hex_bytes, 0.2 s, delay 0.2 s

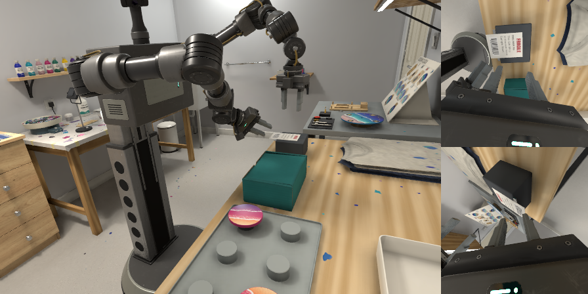R 155 332 984, 81 50 31, -58 75 30, 34. L 251 239 957, -2 100 1, 73 2 -68, 50. Base. Camera 449, -3 37 93, 100 8 0

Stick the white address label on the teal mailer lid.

800800800800800800B0D7FD7FB8088008008009A5800800800
